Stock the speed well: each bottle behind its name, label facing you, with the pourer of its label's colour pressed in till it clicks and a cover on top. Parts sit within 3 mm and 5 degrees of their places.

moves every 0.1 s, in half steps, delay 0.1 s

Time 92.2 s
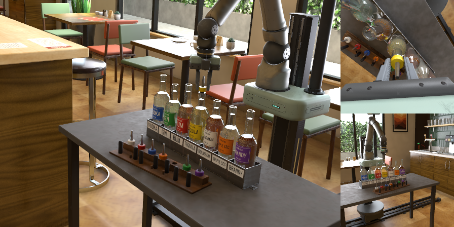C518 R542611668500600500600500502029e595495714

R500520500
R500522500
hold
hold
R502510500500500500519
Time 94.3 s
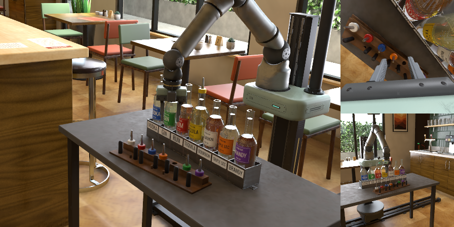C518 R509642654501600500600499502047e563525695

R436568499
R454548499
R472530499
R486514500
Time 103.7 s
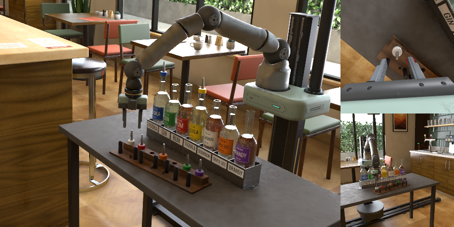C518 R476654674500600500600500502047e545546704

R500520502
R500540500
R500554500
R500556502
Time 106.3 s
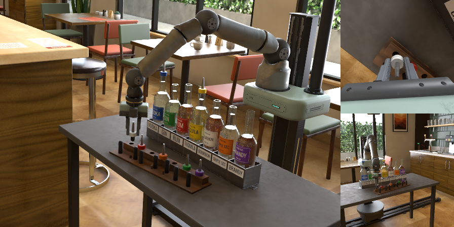C518 R478660673499600500600500502029e544548704

R568422481e553414492
R570422480
R570422480
R571422482
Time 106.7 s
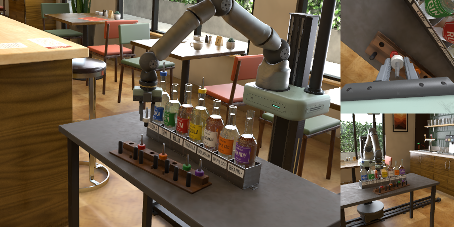C518 R492643669500600500600500502029e555528703

R570422480
R570422480
R572426480
R572426480
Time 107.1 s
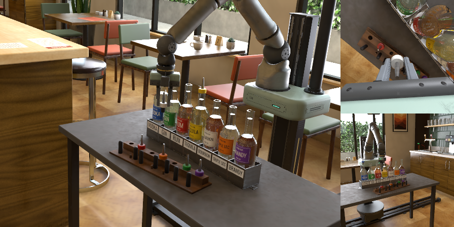C518 R508625665500600500600500502029e569513704

R574428480
R576430480
R580436477
R584442477
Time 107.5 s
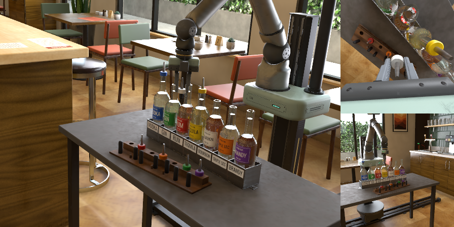C518 R524609661500600500600500502029e584501708

R592456476
R594472474
R590488474
R578500478
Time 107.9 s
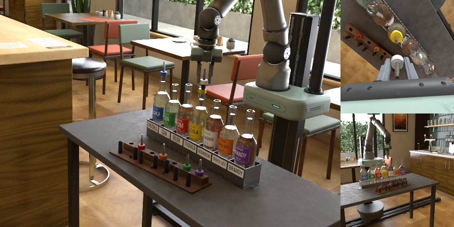C518 R547599655500600500600500502029e600493713

R545514487
R516524496
R502518500
R500506500
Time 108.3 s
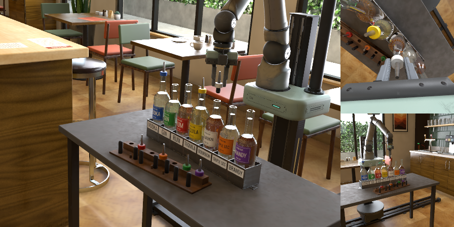C518 R556601652500600500600500502029e601493712

hold
hold
hold
R500510500
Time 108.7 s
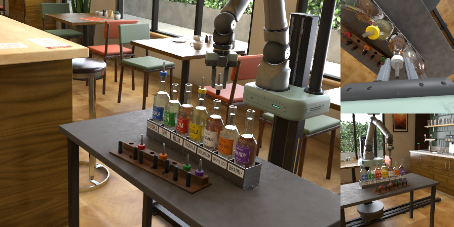C518 R556602652500600500600500502029e601493712

R500520500
R500528500
R500530500
R500530500
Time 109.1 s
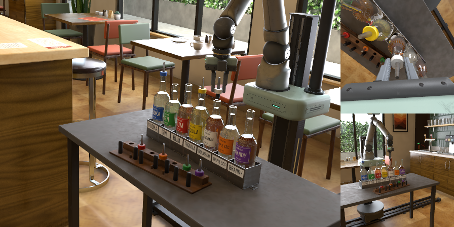C518 R556607652500600500600500502029e600494710

R500530500
R502528500
R500526500
R500520500
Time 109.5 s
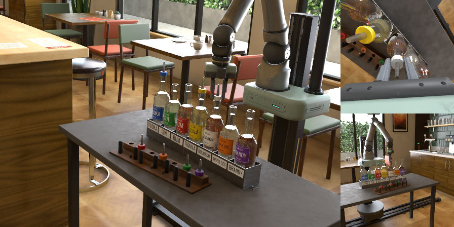C518 R556614652500600500600500502029e597496708

R500520500
R500520500500500500500
hold
hold
R500510500500500500519
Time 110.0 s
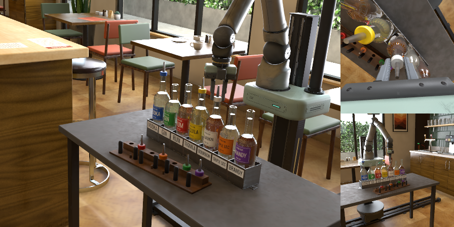C518 R556614652500600500600500502029e597496707

R500500500500500500525
R500494500
R502492498
R501494488
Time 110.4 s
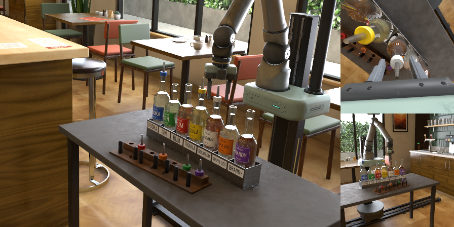C518 R556614652500600500600500502054e597496707

R499488472
R497478450
R491478433500500500493
R470500431
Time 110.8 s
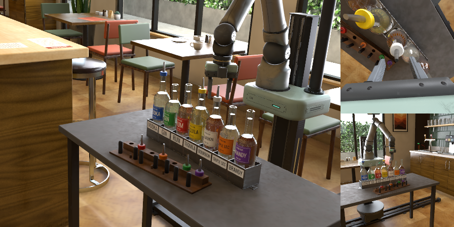C518 R555610642500600500600500502047e596498703

R450526443
R447556457
R454578469
R459588474e458560448
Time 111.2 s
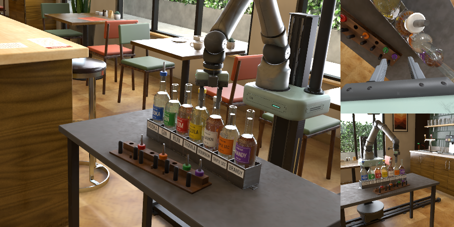C518 R544621631500600500600500502047e586509692

R459590476e461562452
R463590474e461566456
R463588478e461568460
R466586480
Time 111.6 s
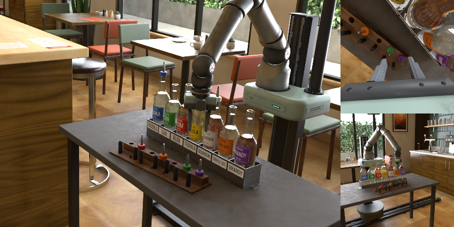C518 R537638627500600500600500502047e580520683

R470578481
R478556486
R487532491
R496514496
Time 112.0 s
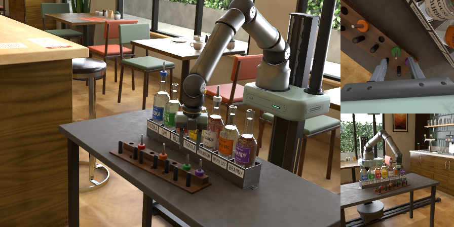C518 R531653623500600500600500502047e573534677

hold
R500500500
hold
hold
hold
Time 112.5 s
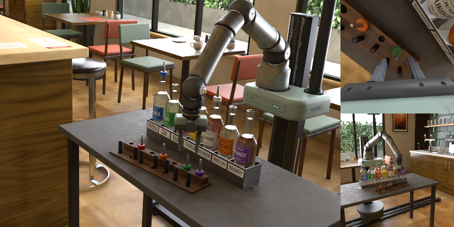C518 R531654623500600500600500502047e572536676

R500508500
R500522500
R500540500
R500554500
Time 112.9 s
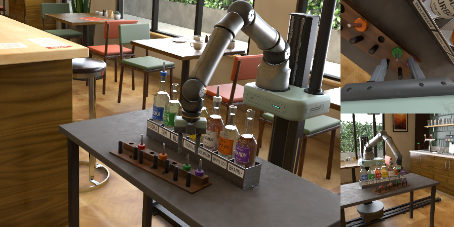C518 R531658622500600500600500502047e572537676

R500554500
R500548500
R500538502
R500526500
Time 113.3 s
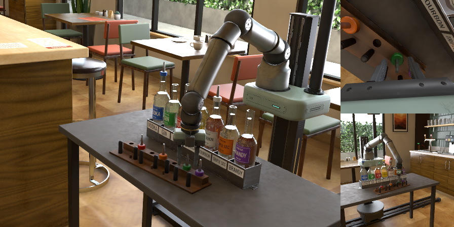C518 R531669623500600500600500502047e569545673

R500512500
hold
R500500500500500500460
R500500500500500500460
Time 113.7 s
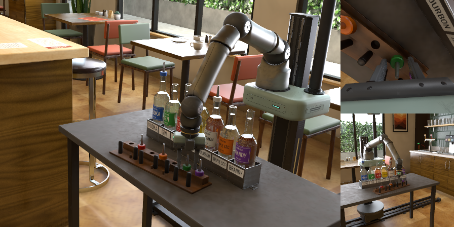C518 R531671623500600500600500502046e569547672

R500500500500500500467
hold
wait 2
R500486500
R500468502
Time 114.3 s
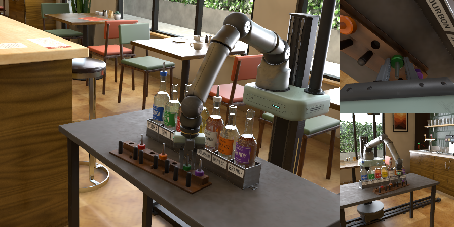C518 R531670623500600500600500502029e569546672

R499444508
R496428517
R492420537
R490418557
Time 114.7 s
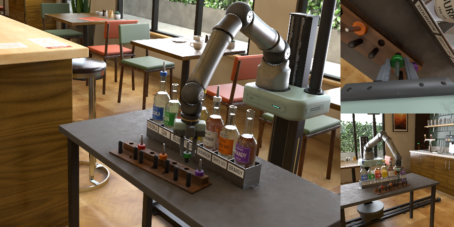C518 R530658625499600499600501502029e570538676

R489418566
R487418568502500498500
R487420568
R489420568
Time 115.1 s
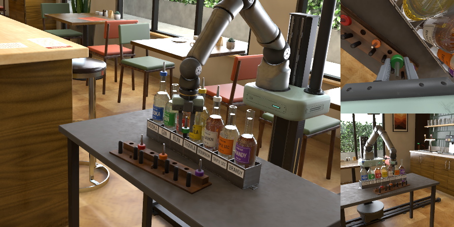C518 R527637642500600500600500502029e573518692

R489418566
R487418566
R487420568
R487422570
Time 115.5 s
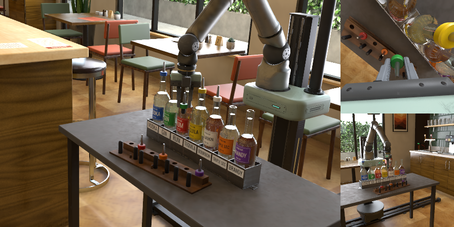C518 R524619657500600500600500502029e579506705

R486426572
R486428576
R486432580
R485440584
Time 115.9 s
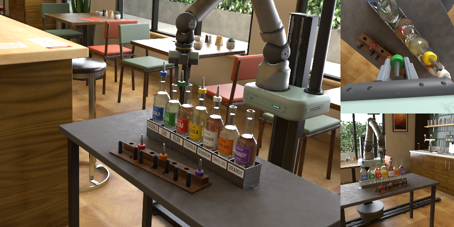C518 R521602674500600500600500502029e586497717

R482460590
R482482596
R484502592
R484516578
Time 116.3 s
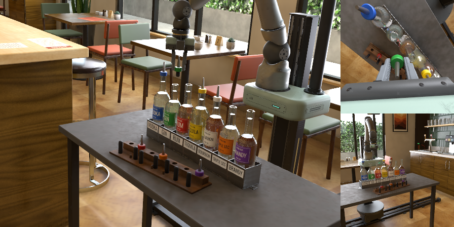C518 R517597695500600500600500502029e589494726

R491526545
R498528514
R500518502
hold
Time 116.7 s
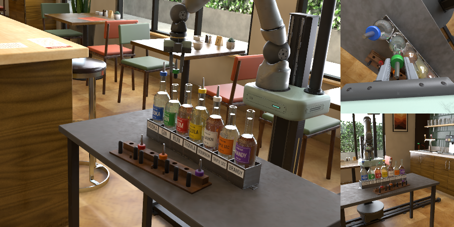C518 R516602701500600500600500502029e587495727

hold
hold
hold
hold
R500510498
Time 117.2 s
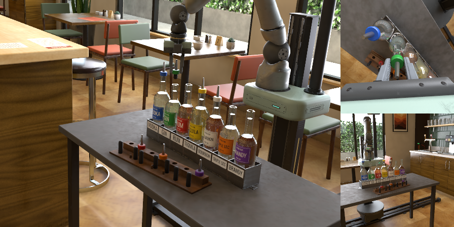C518 R516602701500600500600500502029e587495727

R502520496
R502526498
R502530500
R500532500
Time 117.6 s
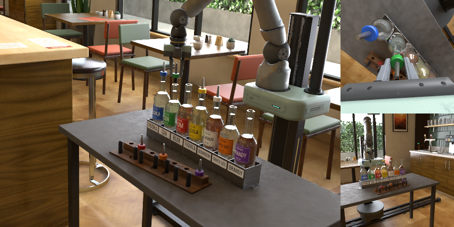C518 R517608701500600500600500502029e585496726

R500530498
R500528498
R502526500e489506489
R500522500e493504489
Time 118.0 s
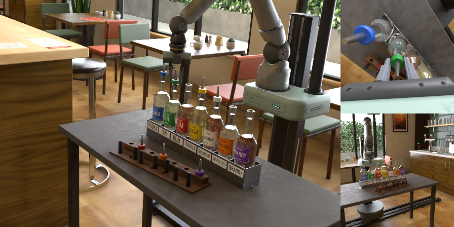C518 R516614701500600500600500502029e582497725

R502520500
hold
R502522498
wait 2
R502510500500498500519
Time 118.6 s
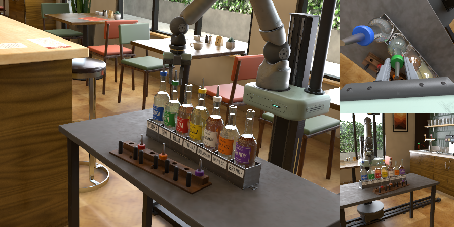C518 R516614701500600500600500502029e582498724

R502502500500498500525
R500498500
R498492500
R500482500
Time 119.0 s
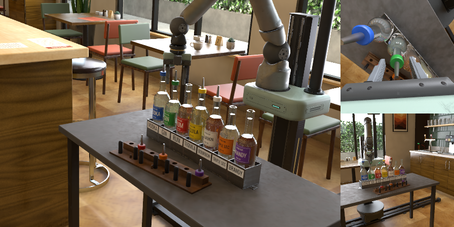C518 R516614701500600500600500503054e582497724

R500466500
R500436500
R496424496
R481468476
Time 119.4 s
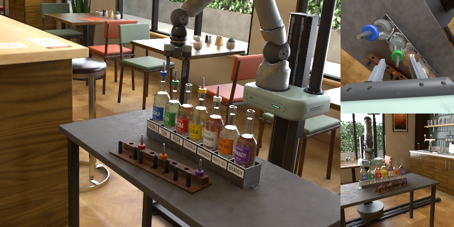C518 R516601700500600500600500503054e588494726

R465528455500500498493
R456568444
R456580446
R458586446
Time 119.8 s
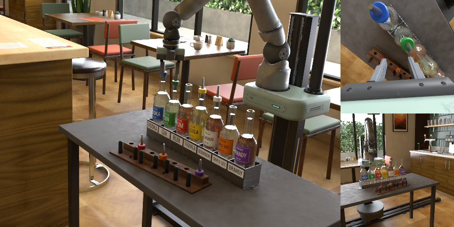C518 R509610691501600500600499503047e580500721

R458588446
R458586446
R456586448
R456586446
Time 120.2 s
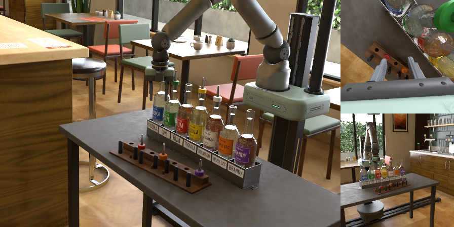C518 R499629679501600500600499503047e565513712

R458586446
R458582450
R463576454
R472556465
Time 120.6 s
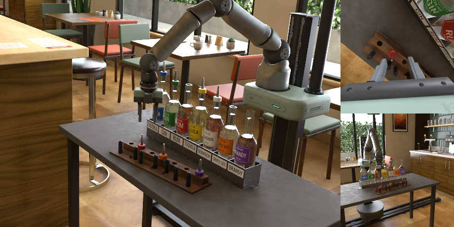C518 R490648668501600500600499503047e553531703

R482534478
R491516491
hold
hold
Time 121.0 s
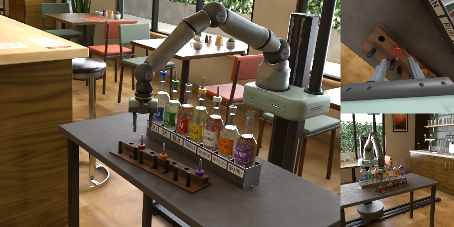C518 R487654663501600500600499503047e549541699

hold
R500510500
R500520500
R498538500
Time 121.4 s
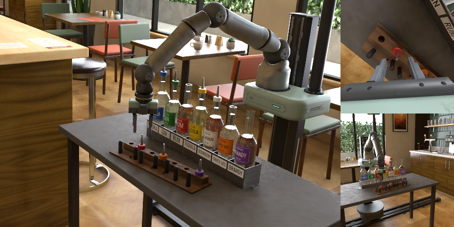C518 R487656663500600500600500503047e549543699

R498552500
R500556500
R500550500500502502500
R500536500
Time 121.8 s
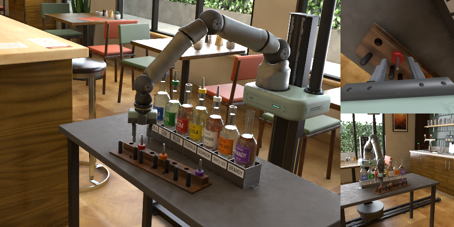C518 R487667663500600500600499503047e547549697

R500524500
R500512500
hold
hold
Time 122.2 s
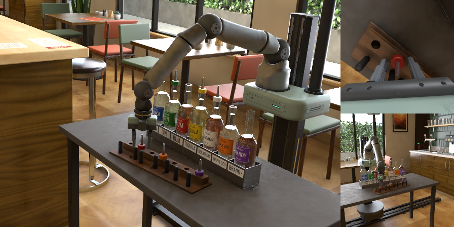C518 R486671663500600500600500502047e546553697

R502500500500500500460
R500500500500500500460
R500500500500500500470
hold
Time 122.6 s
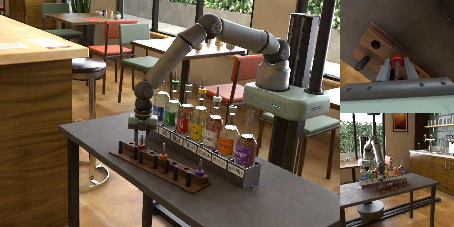C518 R487671663500600500600500502029e546553696

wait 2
R500484500
R500466502
R504442504
R513424505
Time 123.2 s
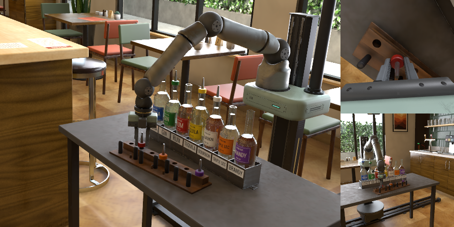C518 R487668663500600500600500502029e547550697

R525410511
R538404518
R545402521e549410521
R545402523e553416522
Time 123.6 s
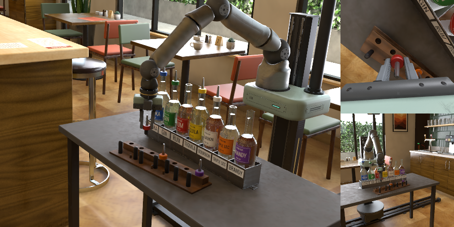C518 R493646667499600500600501502029e556528702

R545404521e555422526
R545404521e557428528
R545404521
R547404523
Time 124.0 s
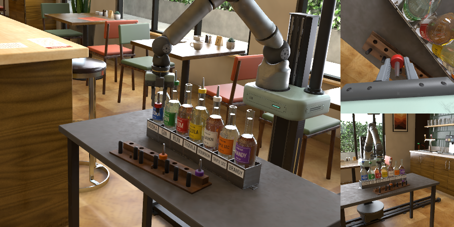C518 R503624671499600500600501502029e570511708

R549404525
R551406525
R555412526
R562422530
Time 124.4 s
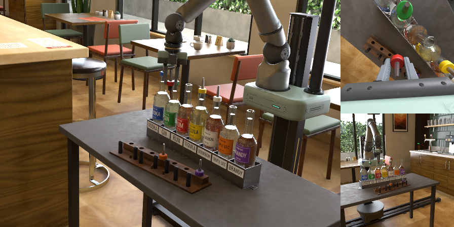C518 R513605676499600500600501502029e581501715

R570450535
R570482535
R545508521
R517522506
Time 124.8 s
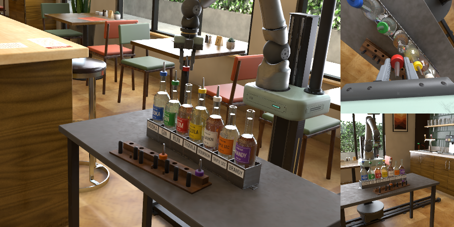C518 R529594684499600500600501502029e597491724

R502518500
hold
hold
R498502500
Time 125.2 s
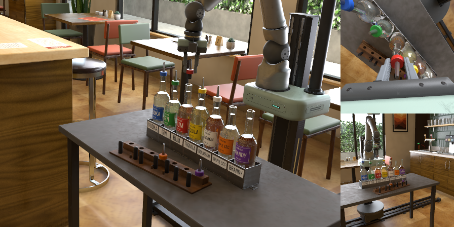C518 R530597685500600500600500502029e597492724

hold
R500510500
R500520500
R498528500
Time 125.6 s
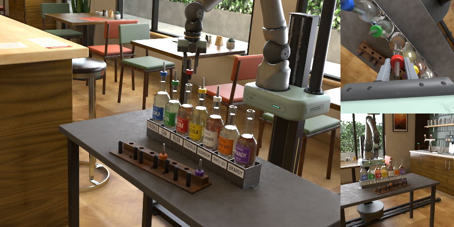C518 R530599685500600500600500502029e595492723

R498530500
R500530500
R500530500
R500528500
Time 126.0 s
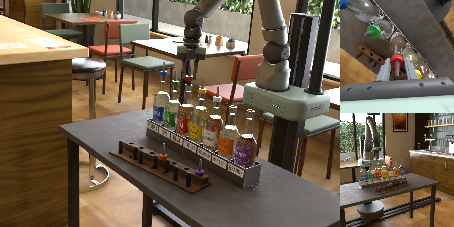C518 R530605685500600500600500502029e593493722

R500524500
R500522500
R500522500
hold
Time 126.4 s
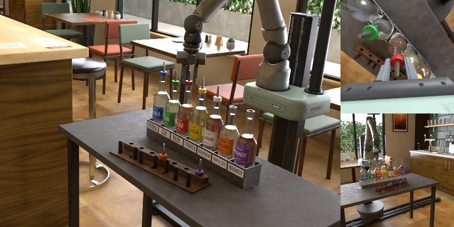C518 R530609685500600500600500502029e591494721

R500522500
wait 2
R500512500500498498519
R500502500500498498525
R498496500500500500500
R500490500
